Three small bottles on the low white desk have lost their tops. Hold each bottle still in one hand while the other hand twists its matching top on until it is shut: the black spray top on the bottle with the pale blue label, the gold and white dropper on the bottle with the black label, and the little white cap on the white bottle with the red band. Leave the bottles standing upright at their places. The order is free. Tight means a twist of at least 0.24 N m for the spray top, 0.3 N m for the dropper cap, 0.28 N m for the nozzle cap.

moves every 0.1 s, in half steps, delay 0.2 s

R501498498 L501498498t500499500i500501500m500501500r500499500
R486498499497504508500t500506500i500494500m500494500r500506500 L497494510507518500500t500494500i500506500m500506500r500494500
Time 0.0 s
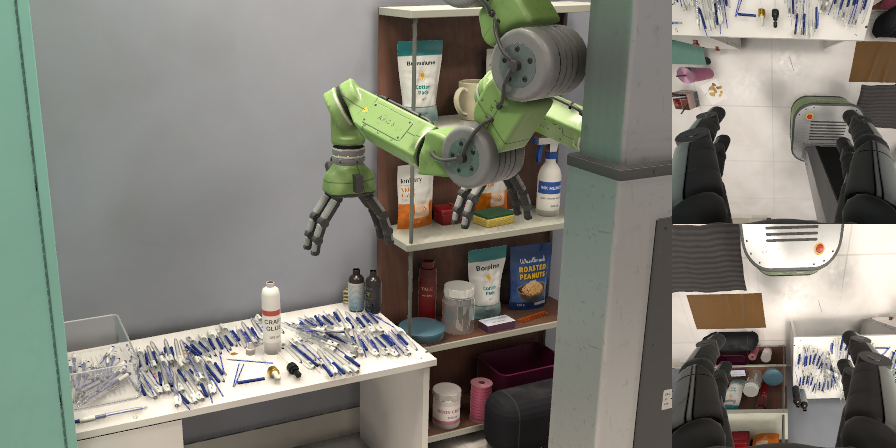C516 R578620670500600500408500461126t518426647i518574647m482574647r482426647e636571621 L504620631500600500592500539126t518574647i518426647m482426647r482574647e555567573

R460498497493512520500t500512500i500489500m500489500r500511500 L494490528517548501500t500488500i500512500m500512500r500488500
R442494496491518528500t500511500i500489500m500489500r500511500 L488484541525568504500t500489500i500512500m500512500r500489500
R437490497491518531500t500509499i500490499m500490499r500511499 L486482545527576508500t500491500i500511500m500511500r500489500
R439488501490518530500t500506500i500489500m500489500r500511500 L483478545529576512500t500494500i500511500m500511500r500489500
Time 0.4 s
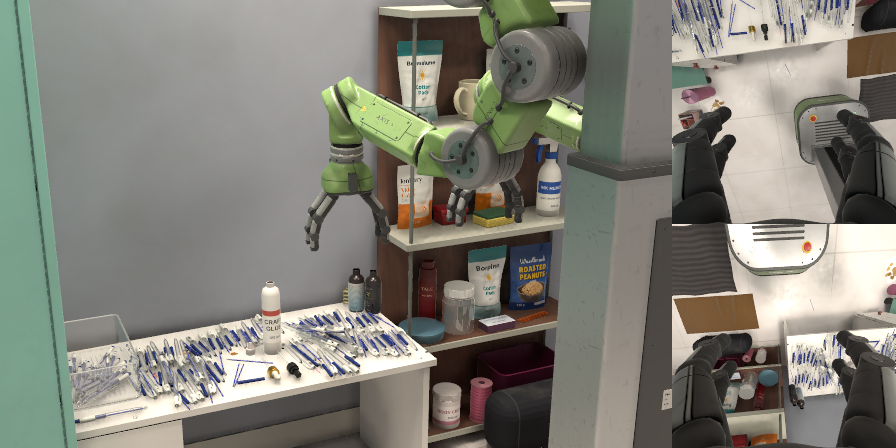C516 R572620670492600497406491466114t518435647i518565647m482565647r482435647e635571622 L503619635500600507598498518114t518565647i518435647m482435647r482565647e554568574

R439484504490518530500t500505500i500489500m500489500r500511500 L482476544529574518500t500495500i500511500m500511500r500489500
R440480507488520531500t500505500i500488500m500488500r500512500 L480472540529572522500t500495500i500511500m500511500r500489500
R441476508491520531500t500507500i500489500m500489500r500511500 L478470539528572526500t500493500i500511500m500511500r500489500
R443472509491520531500t500508500i500489500m500489500r500511500 L475466539526570532500t500492500i500511500m500511500r500489500
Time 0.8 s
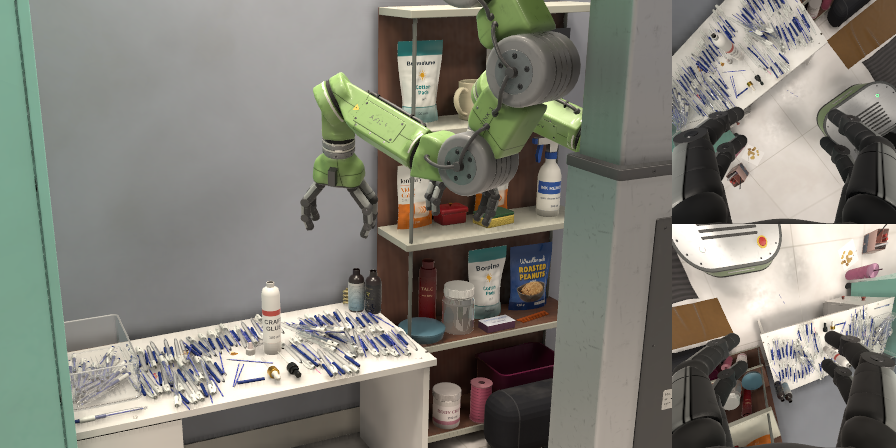C516 R558618670471595492407470480093t518443647i518552647m482552647r482448647e633571624 L499614645500596527594509466092t518556647i518449647m482449647r482552647e553570575

R445470513491520531500t500508500i500489500m500489500r500510500 L474464538525568537500t500491500i500512500m500512500r500489500
R447468517490520530500t500509500i500495500m500495500r500505500 L470462535524566541500t500491500i500512500m500512500r500488500
R449464521490520530500t500509500i500496500m500496500r500504500 L470462532523566543500t500491500i500512500m500512500r500488500
R452462523490520530500t500509500i500498500m500498500 L468458531522562547500t500492500i500512500m500512500r500488500
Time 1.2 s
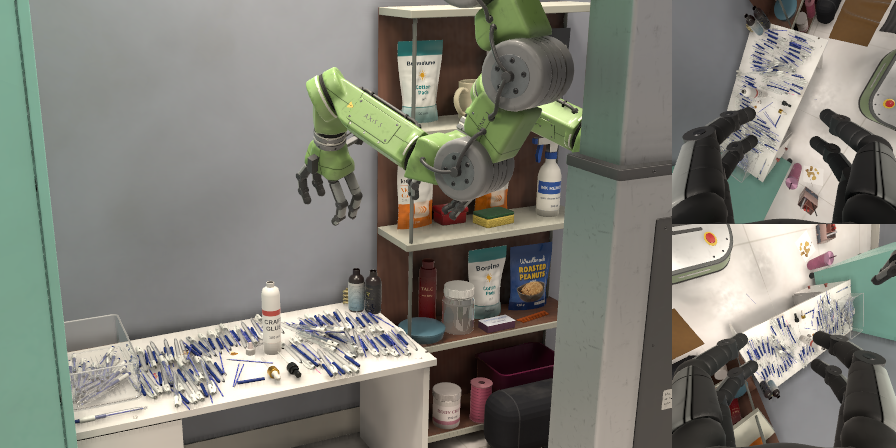C516 R546612673450586492414450496070t518453647i518539647m482539647r482461647e632572625 L494607653496590544562537431068t518546647i518462647m482462647r482539647e552572576

R453460525490520530500t500503500i500491499m500491499r500509499 L468456528521560551500t500489500i500513500m500513500r500487500
R458458526490520530500t500513498i500477495m500477495r500523495 L466454524517556556500t500488500i500506500m500506500r500494500
R460456530491522531500t500503499i500496499m500496499r500504499 L465452523517554561500t500488500i500505500m500505500r500494500
R464454533491522531500t500500501i500507501m500507501r500493501 L463450519515552562500t500491499r500498499
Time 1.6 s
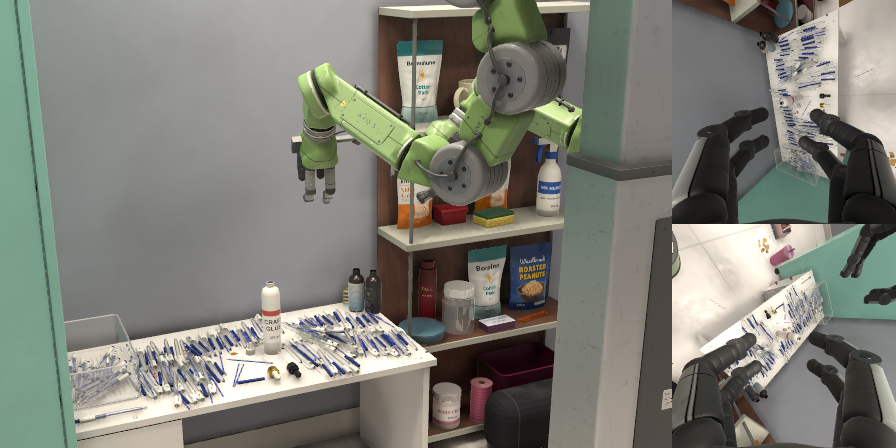C516 R535604678433574494426434512055t518462647i518533646m482533646r482467646e630572627 L486599660490579560511561421042t518534647i518476647m482476647r482524647e550574578

R468452536491522528500t500496501 L462450516511548564500t500491497i500516495m500516495r500483495
R471452538491522528500 L461448515509544567500t500497500i500501500m500501500r500499500
R473450542491522528500 L460446512508542569500t500496499i500505498m500505498r500495499
R477450543490522530500 L458444508505538572500t500488497i500513495m500513495r500487495
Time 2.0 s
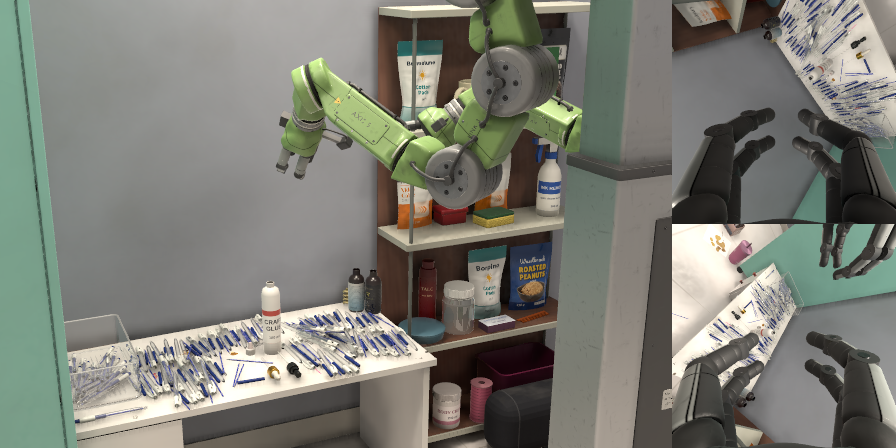C516 R527594685419558501444422527053t518465647i518534646m482534646r482466646e630572629 L478588665481567572457560433020t518521645i518486645m482486645r482515645e549576579

R482448544490522530500i500501500m500501500r500499500 L459444504504534574500t500499501i500496501m500496501r500504501
R485450546491522528500 L459442501502530577500
R491448548491522528500 L461442498499528577500
R494448551489522527500 L470456497498520559500
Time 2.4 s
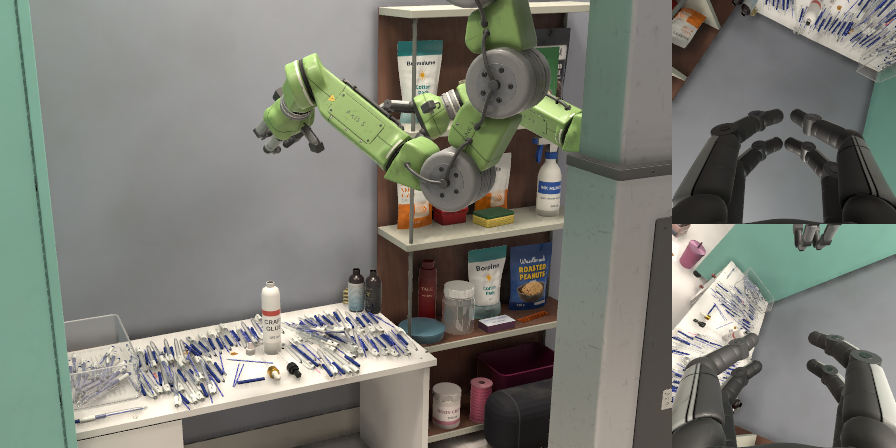C516 R521583695409541510466415540055t518464647i518535647m482535647r482465647e629572631 L469577667471552580418530451012t518516645i518488644m482488644r482512644e546577580

R498450552489522527500 L487478497
R501464538493518520500 L498492499
R502482517497510510500
hold
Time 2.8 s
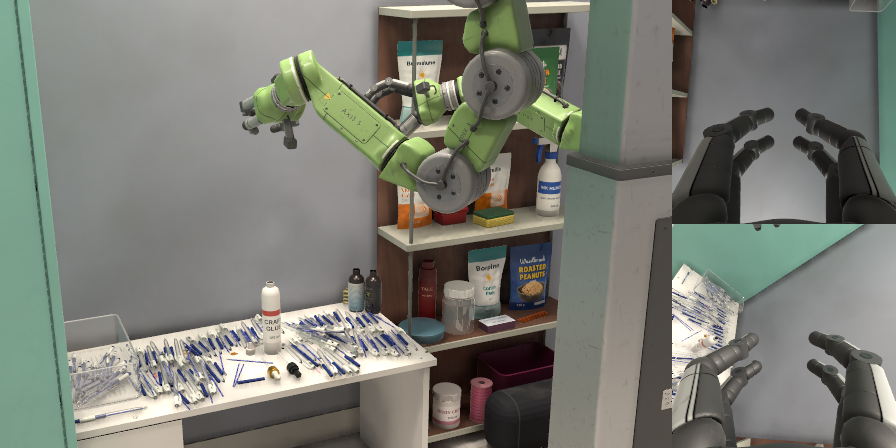C516 R520573706406525522489414550055t518464647i518536646m482536646r482464646e627572633 L463570667465543584408501462023t518520647i518481646m482481646r482519646e545578580

hold
hold
L501500498499500502500
R503498500 L504498498
R504496498
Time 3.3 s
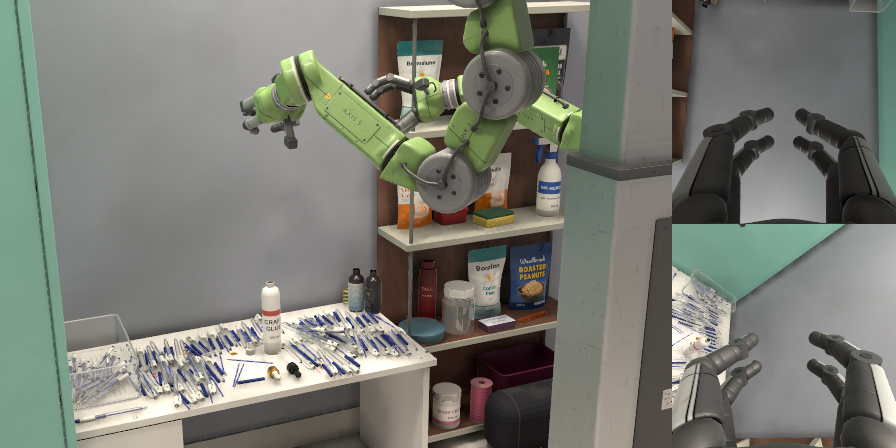C516 R520572707406523524493414551055t518464647i518536646m482536646r482464646e627572633 L464569667465543584408501461023t518520647i518481646m482481646r482519646e545578580

hold
hold
hold
hold
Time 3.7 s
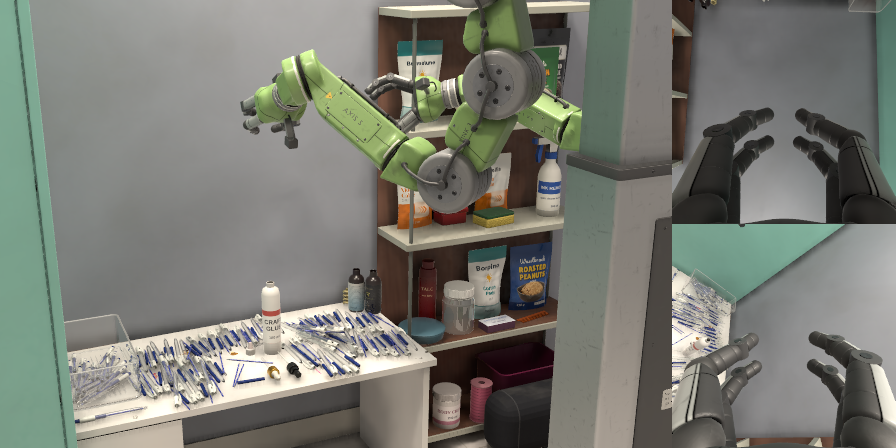C516 R520572707406523524493414551055t518464647i518536646m482536646r482464646e628572633 L464569667465543583408500461023t518520647i518481646m482481646r482519646e545578580

R498494499499500504500
R492480501496502512500
R486462505493506522500
R483446509487510533500e496494499
R485436516483516542500e494488498 Le497506500
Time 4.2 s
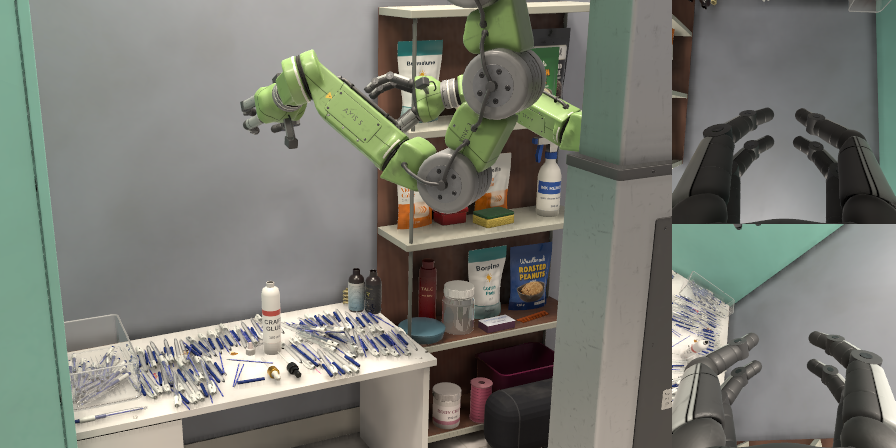C516 R519570707405520525496415552055t518464647i518536646m482536646r482464646e627572633 L464569667465543583408500461023t518520647i518481646m482481646r482519646e545578580

R492430527475522549500e494486498
R502436540468528551500e492486497 Le499506502
R514446554464534550500e492482497 Le499502502
R528472562457540546500e492482497 Le499506502
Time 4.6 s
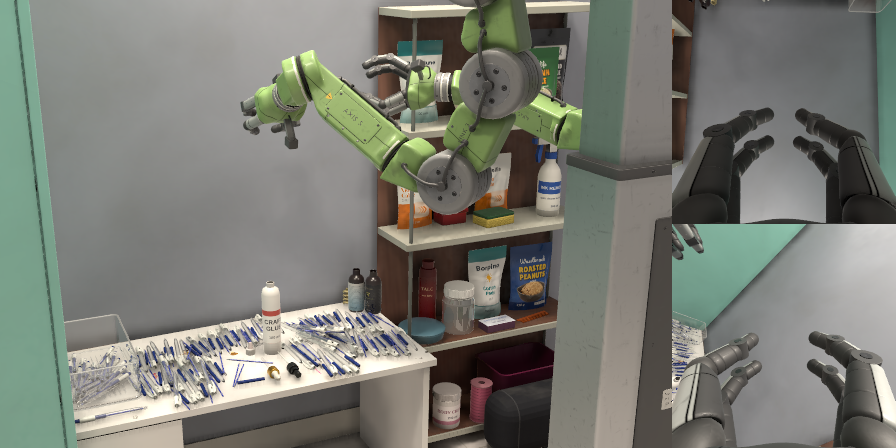C516 R516557711406497534524425561055t518464647i518536646m482536646r482464646e626570633 L464570667465543583408500461023t518520647i518481646m482481646r482519646e545579580

R537496564453542542500e491482495 Le497506500
R542522560450544535500
R544548554448542525500
R544560541450538519500e494482495 Le499502502
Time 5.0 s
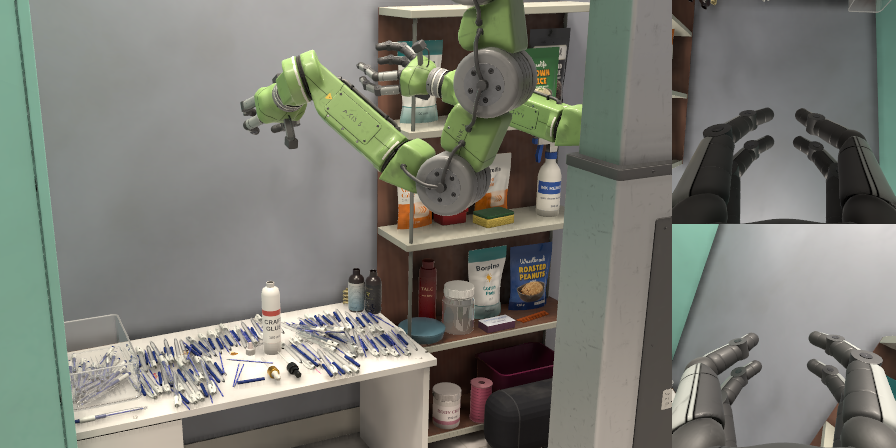C516 R520550724422482560561458567055t518464647i518536646m482536646r482464646e625566632 L464570667465543583408500461023t518520647i518481646m482481646r482519646e545579580

R539564528453532512500e494484495 Le499504502
R532560514461526508500
R524550505470520502500
R514530501482512501500
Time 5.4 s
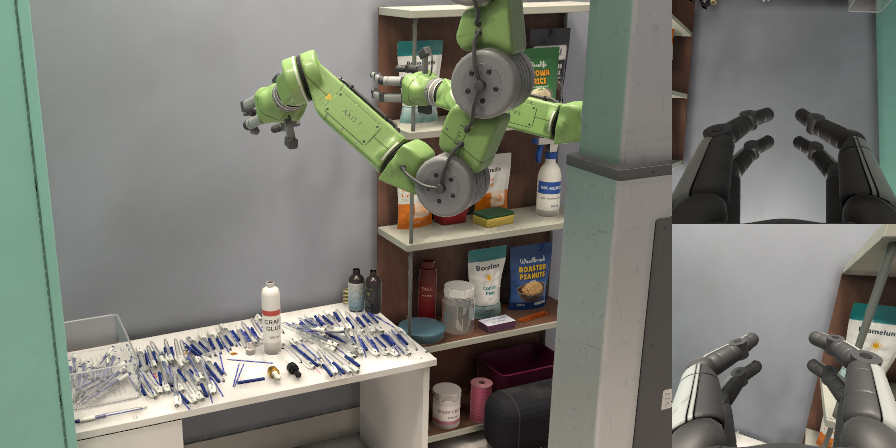C516 R528560733440494580580488559055t518464647i518536646m482536646r482464646e624563632 L464570667465543583408500461023t518520647i518481646m482481646r482519646e545580581

R507510498
R504502498
hold
hold
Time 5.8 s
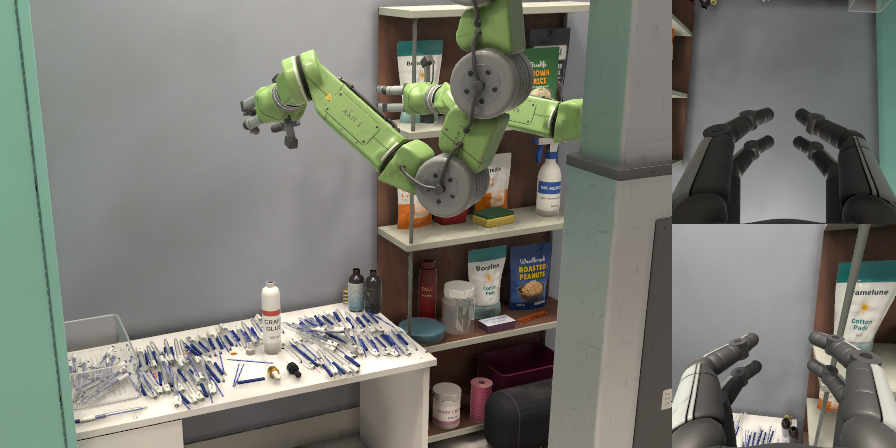C516 R532569735450509586587500550055t518464647i518536646m482536646r482464646e623562631 L464569667465543583408500461023t518520647i518481646m482481646r482519646e544580581

hold
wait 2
R503502500 L501504498
R503510500e499512502 L501510498e500512500
R501518498e499522502 L503518500e500522500
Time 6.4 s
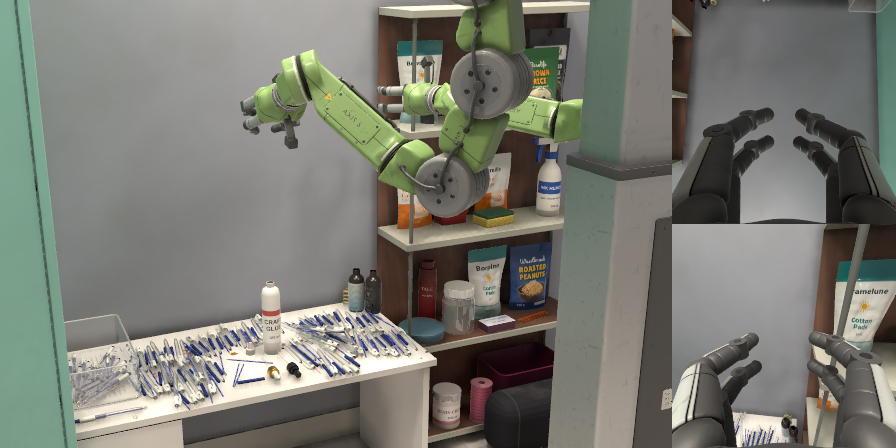C516 R533569735450509586587500550055t518464647i518536646m482536646r482464646e623562631 L464570667465543583408500461023t518520647i518481646m482481646r482519646e544580581

R501526498e499528502 L503524500e499530502
R501530498e499532502 L503530500e500534500
R503538500e499538502 L501536498e500540500
R503542500e499544502 L501542498e501542498
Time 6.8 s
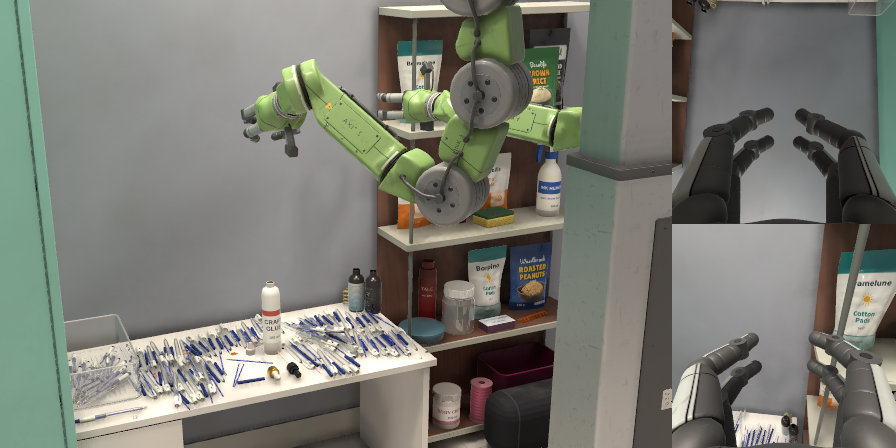C516 R532574735450509586587500550055t518464647i518536646m482536646r482464646e623565631 L464574667465543583408500461023t518520647i518481646m482481646r482519646e545583581

R503548500e499546502 L501548498e504544498
R501548498e499546502 L503548500e504544498
R501546498e499546502 L503546500e503544500
R501540498e499542502 L503540500e500544500
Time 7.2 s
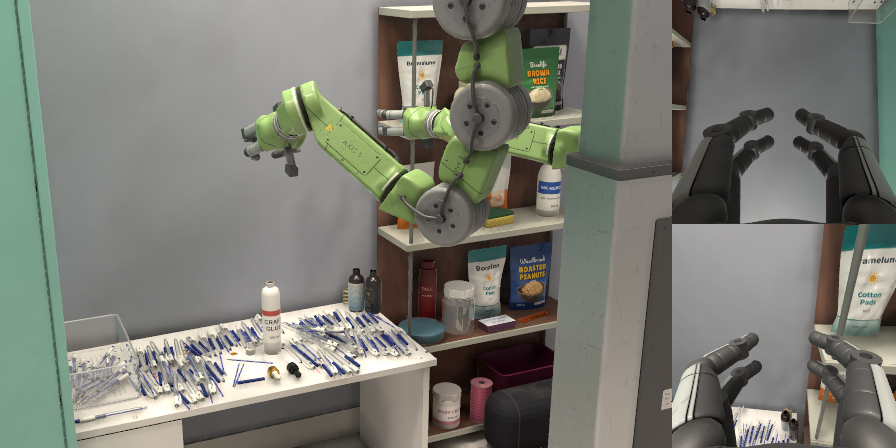C516 R533584735450509586587500550055t518464647i518536646m482536646r482464646e623574631 L464584667465543583408500461023t518520647i518481646m482481646r482519646e545592580

R504542498e500544500 L502542497e500544500
R504544498e500544500 L502542497e500546500
R503544500e499544502 L501542498e500546500
R500542500e499544502 L503542500e500544500
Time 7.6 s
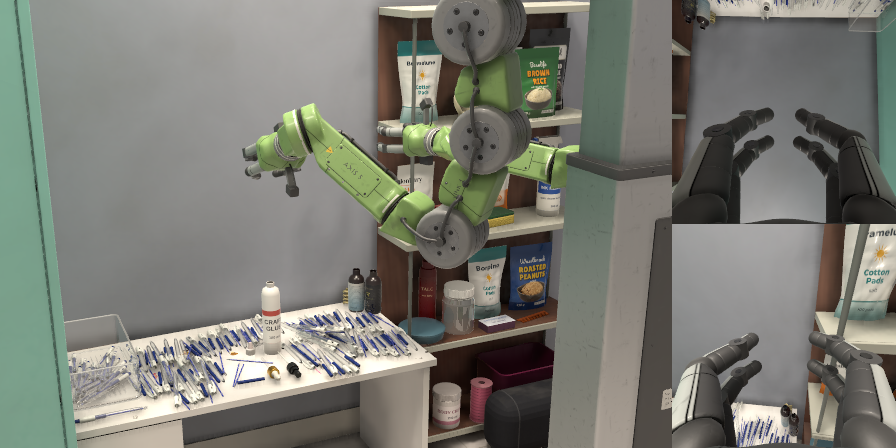C516 R533593735450509586587500550055t518464647i518536646m482536646r482464646e623583631 L464593666465543583408500461023t518520647i518481646m482481646r482519646e545601580

R501540498e499544502 L503540500e500544500
R501540498e500544500 L503542500e500544500
R503544500e500544500 L501544498e500544500
R503542500e499544502 L501544498e500544500
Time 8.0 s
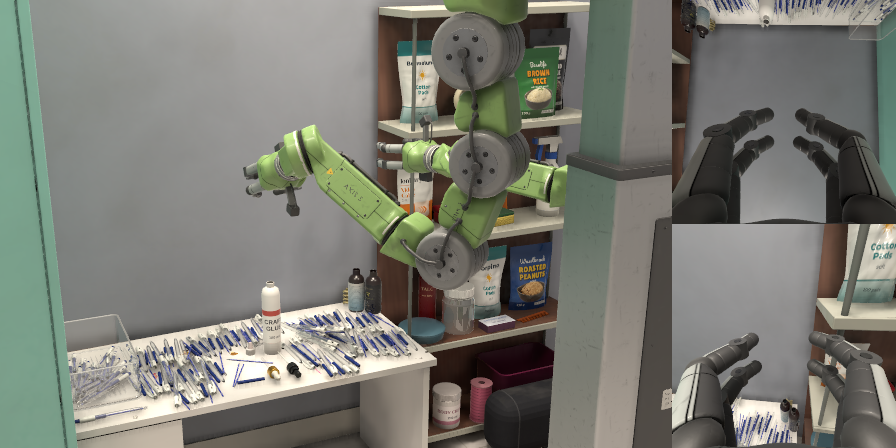C516 R532601735450509586587500550055t518464647i518536646m482536646r482464646e623592631 L464601667465543583408500461023t518520647i518481646m482481646r482519646e545610580

R503542500e500542500 L501540498e500544500
R501540498e500542500 L503538500e499544502
R501542498e499544502 L503542500e500544500
R501542498e500546500 L501542498e500544500
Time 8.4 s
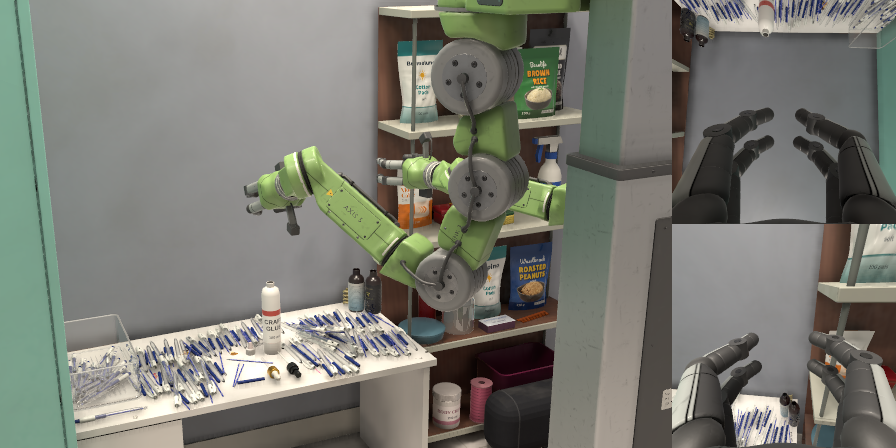C516 R533610735450509586587500550055t518464647i518536646m482536646r482464646e623601631 L464610666465543583408500461023t518520647i518481646m482481646r482519646e545619580

R503542500e500544500 L501542498e500544500
R503540500e500542500 L501540498e500544500
R503540500e500542500 L503540500e500544500
R501542498e499544502 L503542500e500544500
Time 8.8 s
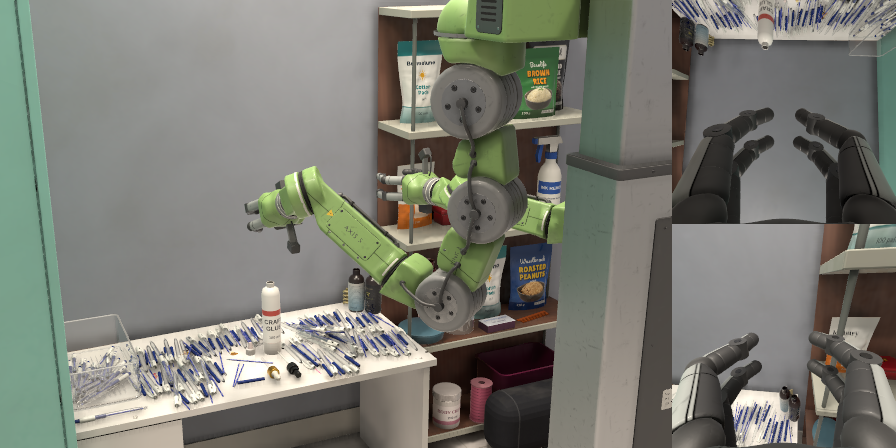C516 R533620735450509586587500550055t518464647i518536646m482536646r482464646e623610631 L464620666465543583408500461023t518520647i518481646m482481646r482519646e545628580

R501544498e499544502 L503542500e500544500
R501542498e499544502 L501542498e500544500
R501542498e499544502 L500542500e500544500
R501542498e500544500 L500542500e500544500
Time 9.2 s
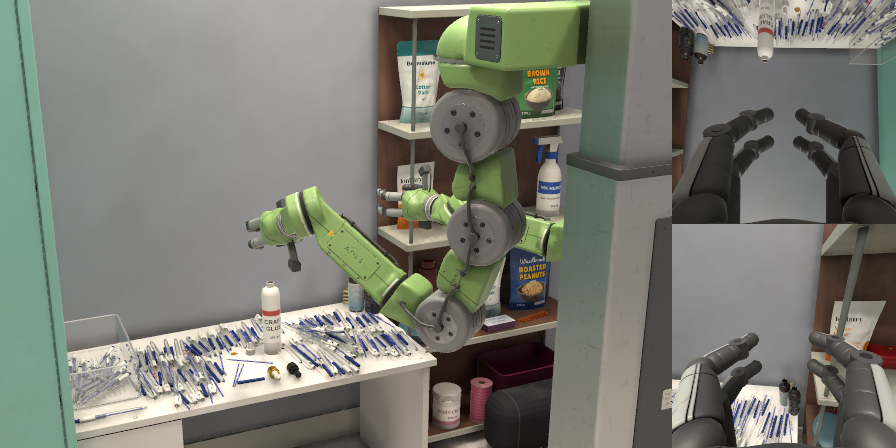C516 R533629735450509586587500550055t518464647i518536646m482536646r482464646e623619631 L464629667465543583408500461023t518520647i518481646m482481646r482519646e545637580

R503540500e499542502 L501538498e500544500
R503540500e499542502 L501540498e500544500
R503542500e499544502 L503542500e500544500
R501544498e499544502 L503542500e500544500
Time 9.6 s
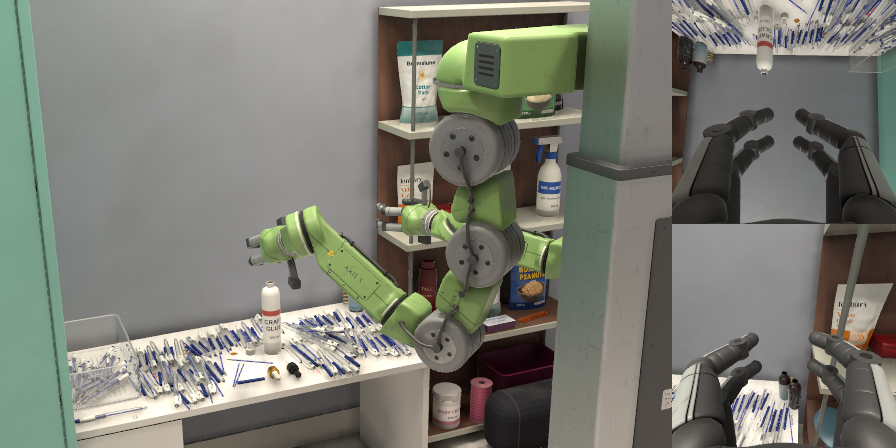C516 R533638735450509586587500550055t518464647i518536646m482536646r482464646e623628631 L464638666465543583408500461023t518520647i518481646m482481646r482519646e545646580

R501542498e499544502 L501542498e500544500
R501540498e499542502 L501540498e500544500
R501542498e499544502 L501542498e500544500
R503542500e499544502 L503542500e500544500
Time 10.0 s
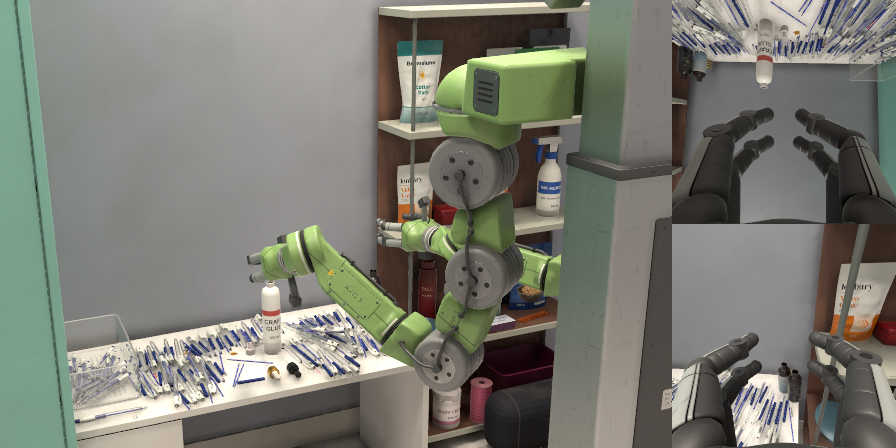C516 R533646735450509586587500550055t518464647i518536646m482536646r482464646e623637631 L464646666465543583408500461023t518520647i518481646m482481646r482519646e545655580

R503542500e499544502 L500542500e500544500
R502540501e499544502 L500540500e500544500
R501540498e499544502 L501540498e500544500
R501542498e499544502 L503542500e500544500
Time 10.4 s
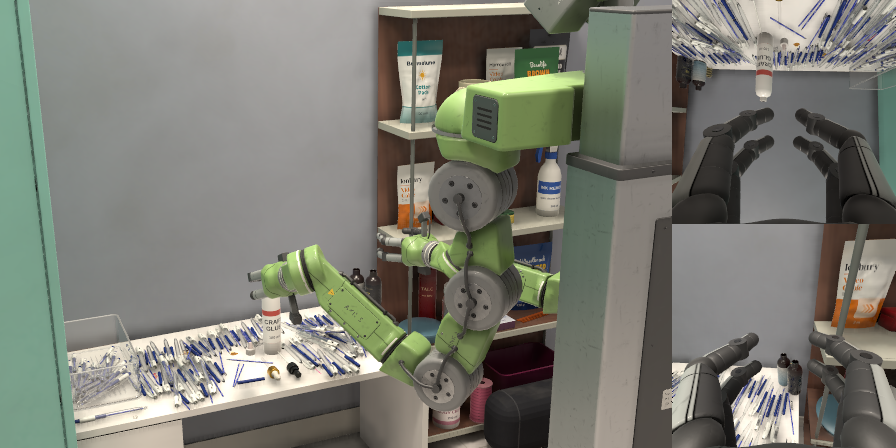C516 R533656735450509586587500550055t518464647i518536646m482536646r482464646e623646631 L464656667465543583408500461023t518520647i518481646m482481646r482519646e545664580

R501542498e500542500 L503540500e500544500
R500536500e499540502 L501534498e499542502
R501528498e499536502 L501528498e496540502
R503520500e500528500 L500522500e496532502
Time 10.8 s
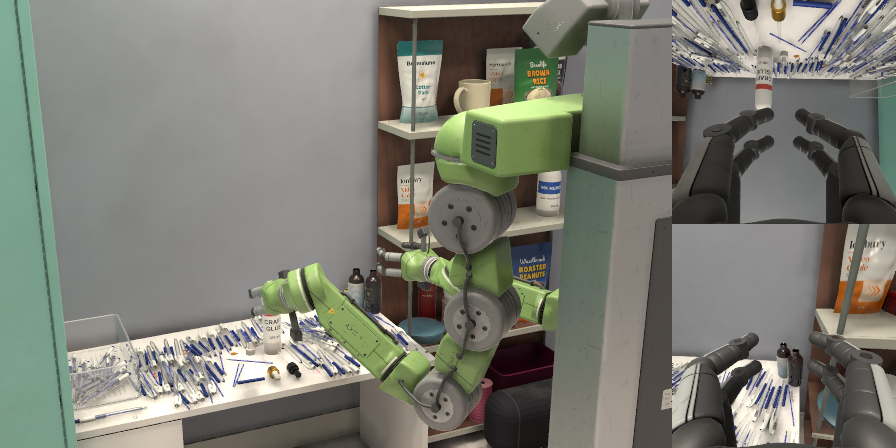C516 R533664735450509586587500550055t518464647i518536646m482536646r482464646e623655631 L464665667465543583408500461023t518520647i518481646m482481646r482519646e545673580

R503514500e500518500 L502514501e499520502
R503510500 L503508500e500510500
R501504498 L501502498
hold
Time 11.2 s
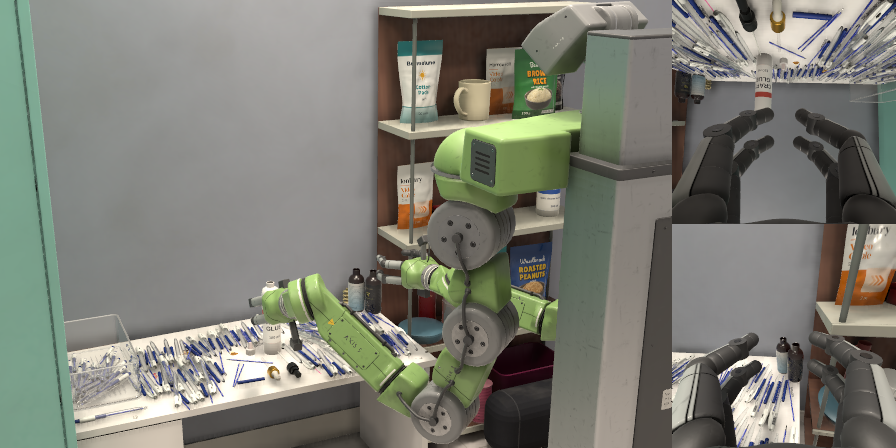C516 R533669735450509586587500550055t518464647i518536646m482536646r482464646e623661631 L464669667465543583408500461023t518520647i518481646m482481646r482519646e544679581

hold
hold
R500504500 L503504500
R500514500e499514502 L503514500e501514498
R503528500e500530500 L501530498e501530498
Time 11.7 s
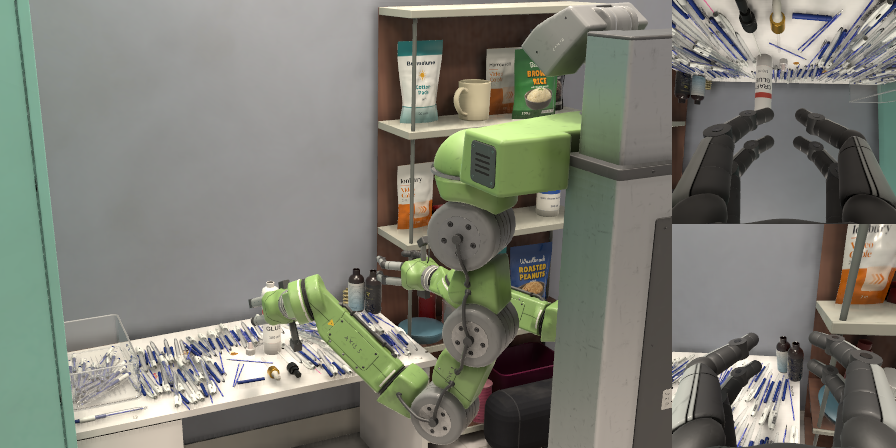C516 R533669734450509586587500550055t518464647i518536646m482536646r482464646e623662631 L464669666465543583408500461023t518520647i518481646m482481646r482519646e544680581

R503544500e500542500 L500544500e501542498
R501552498e500546500 L500550500e504544498
R501548498e499546502 L503546500e504544498
R501542498e499544502 L501542498e501542498
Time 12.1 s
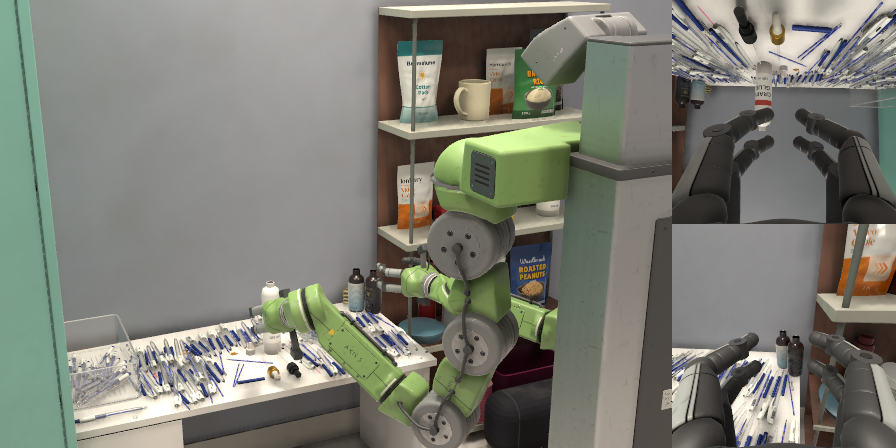C516 R533673735450509586587500550055t518464647i518536646m482536646r482464646e623667631 L464674666465543583408500461023t518520647i518481646m482481646r482519646e545685580

R502538501e499542502 L501538498e500542500
R500538500e499542502 L500538500e500542500
R501540498e499542502 L500538500e500542500
R501538498e500540500 L500536500e500542500
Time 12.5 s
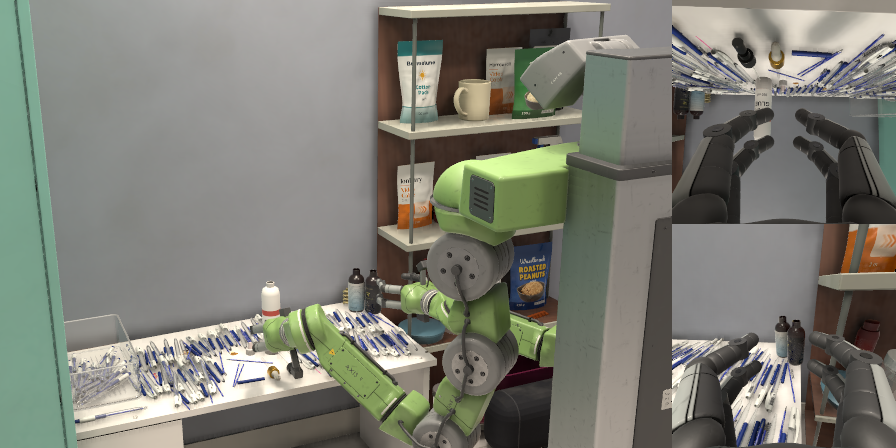C516 R533684735450509586587500550055t518464647i518536646m482536646r482464646e623676631 L464685666465543583408500461023t518520647i518481646m482481646r482519646e545694580

R503528500e500534500 L501528498e496540502
Re499520502 Le496526502
hold
hold
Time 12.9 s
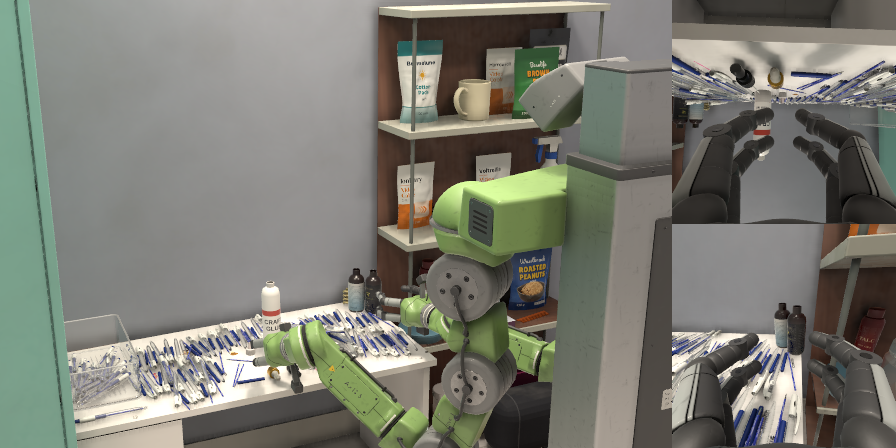C516 R533692735450509586587500550055t518464647i518536646m482536646r482464646e623684631 L464692666465543583408500461023t518520647i518481646m482481646r482519646e545702580

hold
hold
R487506523500504500500 L505508506
R476512547500506500500 L509518512
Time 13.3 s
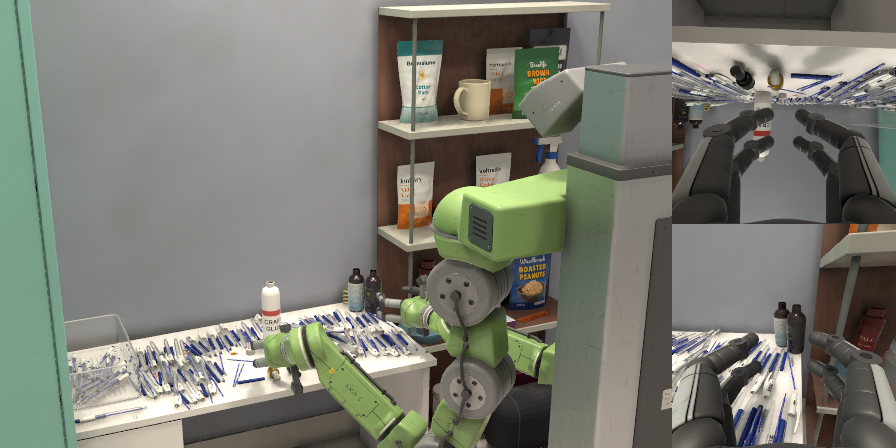C516 R533692735450509586587500550055t518464647i518536646m482536646r482464646e623685631 L464692666465543583408500461023t518520647i518481646m482481646r482519646e544703581

R469514560500506500500 L510524513502500501500
R469516560500506500500 L510522513
R469514560500506500500 L510520513
R473514555499506502500 L509518512
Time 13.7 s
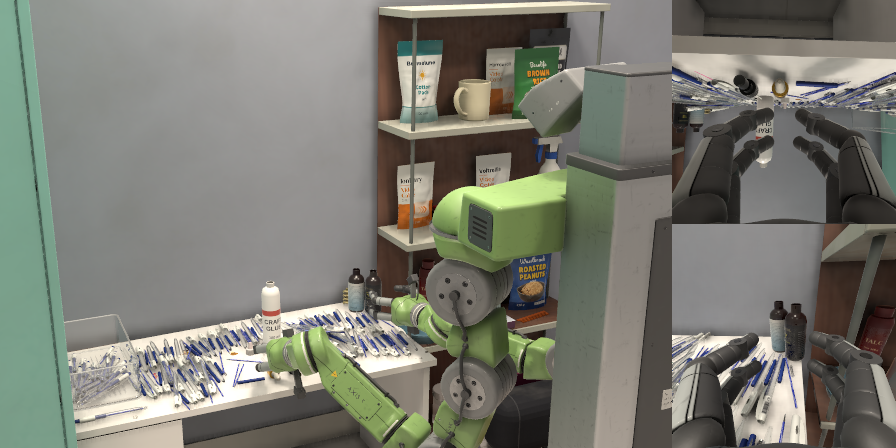C516 R528695744454509588588500547055t518464647i518536646m482536646r482464646e617684637 L465696669465542583408500461023t518520647i518481646m482481646r482519646e546703580

R483508535 L507512508
hold
R500500500
hold
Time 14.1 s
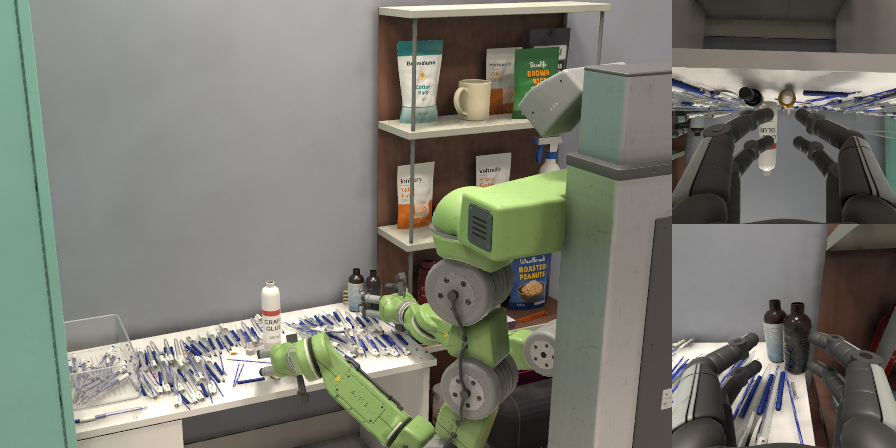C516 R523697753457508590590500544055t518464647i518536646m482536646r482464646e608682646 L467700671465542584408500461023t518520647i518481646m482481646r482519646e548704579

hold
hold
L500498500501500498500
hold
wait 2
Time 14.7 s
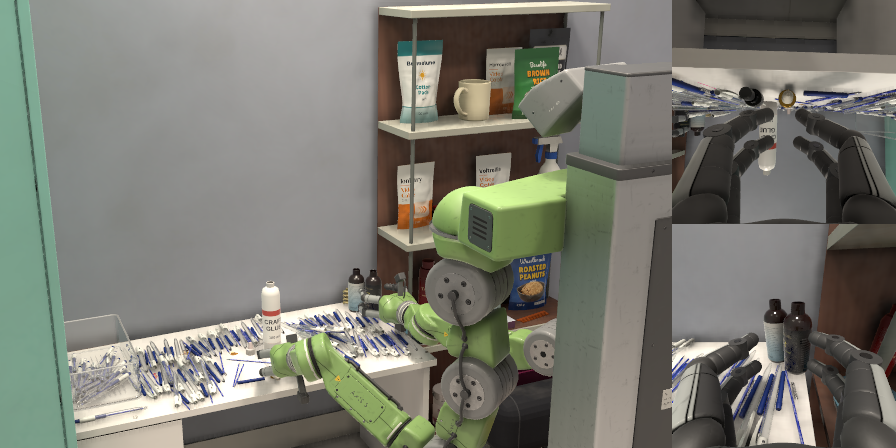C516 R523697753456509590590500544055t518464647i518536646m482536646r482464646e608682646 L466700671465542584408501461023t518520647i518481646m482481646r482519646e548704579

R501500511 L499502502
R501500521 L496508505499500502500
R501500526 L495512506
R501500526501498498500 L496512505
R502500524 L498510503
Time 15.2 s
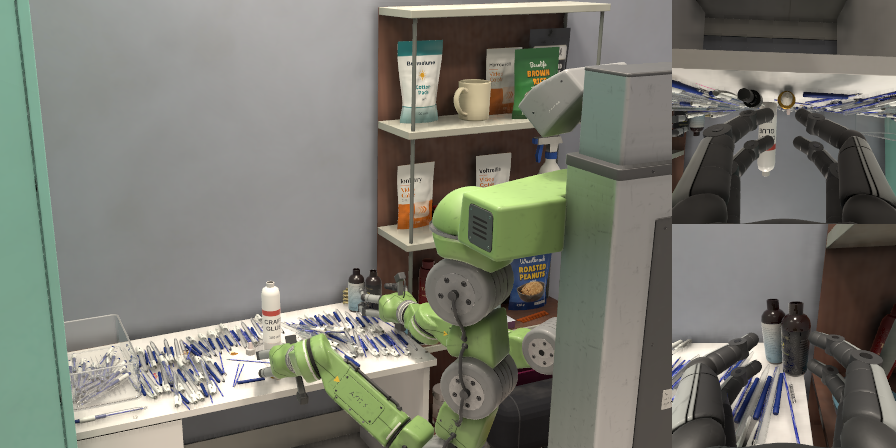C516 R523697755457509590590500544055t518464647i518536646m482536646r482464646e607682648 L466701671465542584408500461023t518520647i518481646m482481646r482519646e547704580

R501500521500498500500 L500510503
R499498517 L500508503
R501498516500498500500 L500508500
R502500514500498500500 L500506500
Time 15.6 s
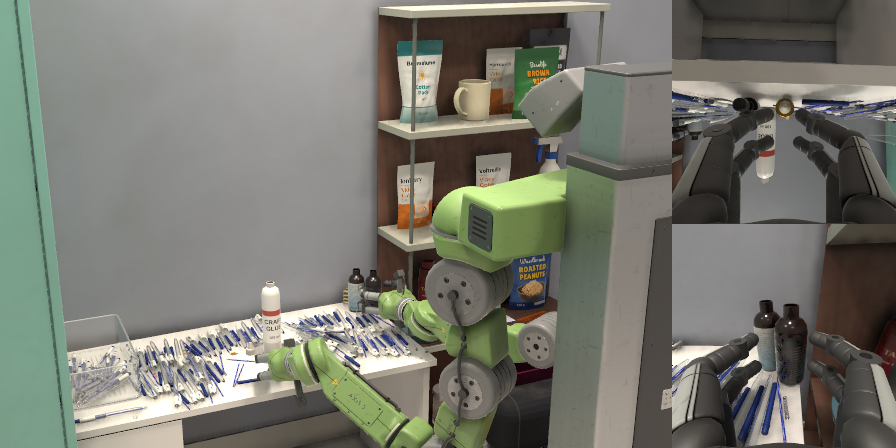C516 R523698760456509589590500545055t518464647i518536646m482536646r482464646e605680651 L465703672465542584408500461023t518520647i518481646m482481646r482519646e547704580

R502498514 L503506500
R502498514
R501498511500498500500
R501498508 L500498500
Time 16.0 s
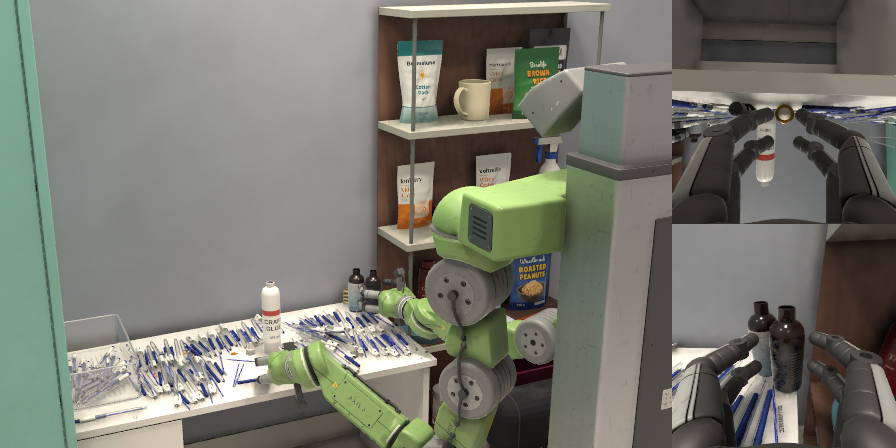C516 R523698764455509589589500545055t518464647i518536646m482536646r482464646e605679654 L465705673465542584408500461023t518520647i518481646m482481646r482519646e547704579

hold
hold
hold
hold
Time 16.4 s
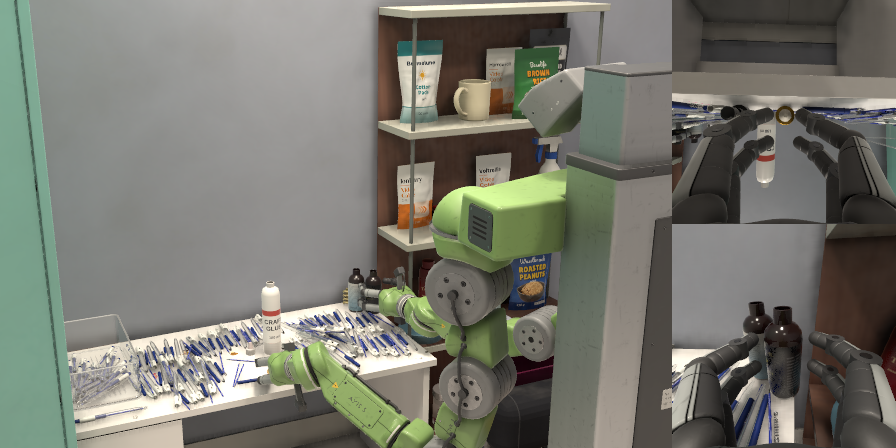C516 R523698766454509588589500546055t518464647i518536646m482536646r482464646e604679655 L465705673465542584408500461023t518520647i518481646m482481646r482519646e547704579

hold
hold
hold
hold
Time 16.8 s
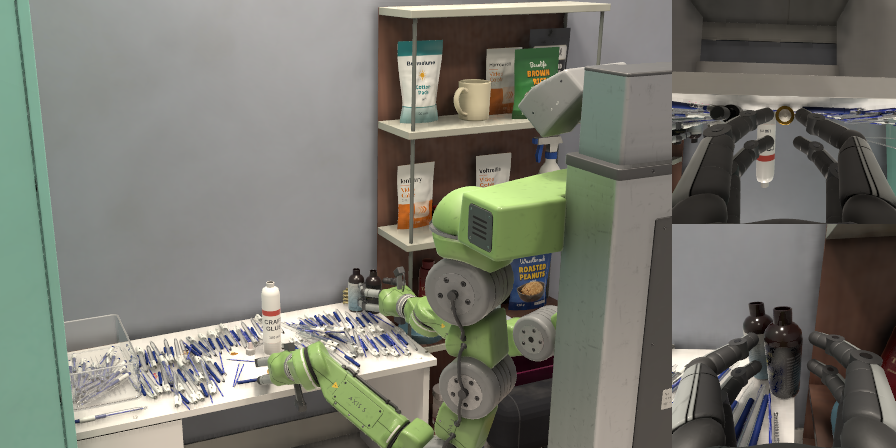C516 R523698766454509588589500546055t518464647i518536646m482536646r482464646e604679655 L465705673465542584408500461023t518520647i518481646m482481646r482519646e547704579

R501498498t500505500i500495500m500495500r500505500 Lt500494500i500505500m500505500r500495500
hold
Rt500505500i500495500m500495500r500505500 Lt500494500i500505500m500505500r500495500
Rt500505500i500495500m500495500r500505500 Lt500494500i500505500m500505500r500495500
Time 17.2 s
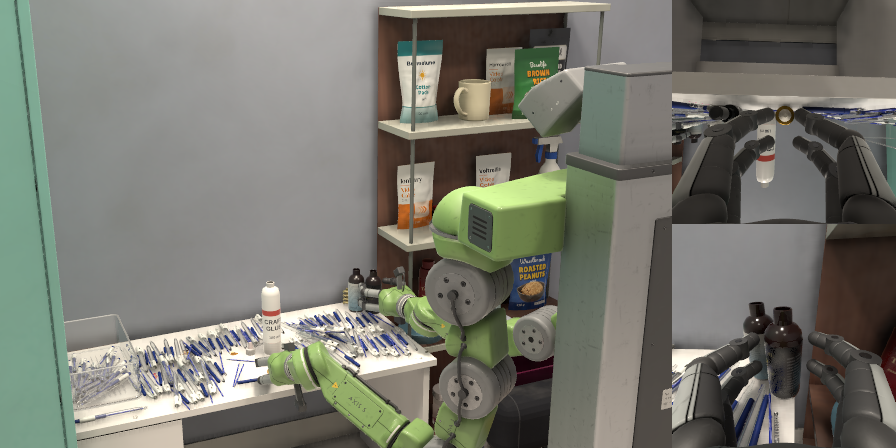C516 R523698765454509588589500546051t518467647i518534647m482534647r482466647e604679655 L465705673465542584408500461018t518517647i518483647m482483647r482517647e547704579

Rt500505500i500495500m500495500r500505500 Lt500494500i500505500m500505500r500495500
Rt500505500i500495500m500495500r500505500 Lt500494500i500505500m500505500r500495500
Rt500505500i500495500m500495500r500505500 Lt500500499i500500499m500505500r500495500
Rt500501500i500499500m500499500r500501500 Li500500499m500505500r500495500
